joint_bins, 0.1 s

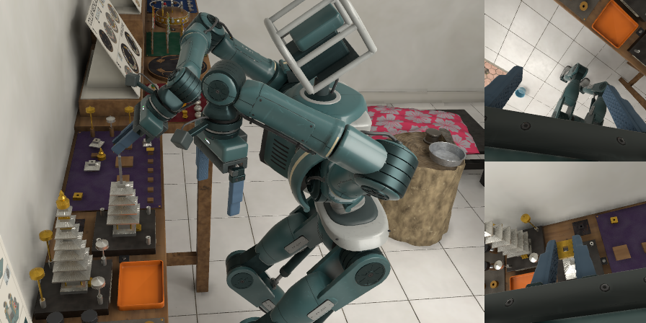R joints 126 -3 -99 82 -98 81 87, 514 99 263, 71 -1 -70, -2 -100 -1, 21. L joints 3 127 27 97 -49 109 -136, 323 383 337, 2 3 -100, 37 -93 -2, 110. Torso joints 267. Base. Camera 423 1172 923, -15 -82 -55, -99 14 6

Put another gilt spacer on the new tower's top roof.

127 128 128 129 127 128 129 0 128 128 128 128 128 128 128 255 128 128 128 128
